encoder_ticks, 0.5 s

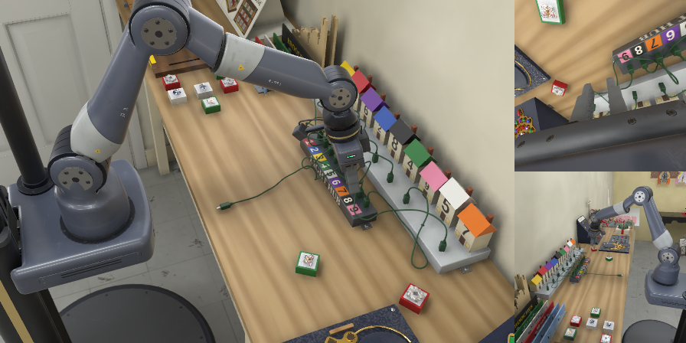R joints 17 37 74 -10 56 1, 576 -194 1009, 17 -21 -96, 24 96 -16, 22. Torso joints 511. Base. Camera 117 -913 1848, 24 68 -70, 94 -33 0
2244,2472,2890,1931,2684,2057,22,511,0,0,2048

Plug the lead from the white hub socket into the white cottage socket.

2159,2397,2999,1942,2841,2052,22,511,0,0,2048
